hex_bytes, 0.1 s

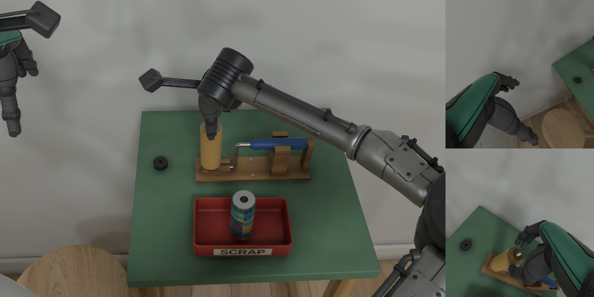R -2 565 555, -2 100 3, 1 -3 100, 40, tips 15 18 124, 24 73 125, 6 73 125, -10 40 60, -22 40 54. L -261 413 445, 0 100 0, 13 0 -99, 96, tips 15 12 123, 21 -106 124, 4 -106 125, -13 -107 122, -28 -104 102. Base. Camera 708, 2 75 66, 100 -3 0

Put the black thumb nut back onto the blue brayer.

80080080080080080092580080080080080080080D80D8008017FE80C8087FC81B800800800800800800000800800800800800800800800800800800800800800800800800800
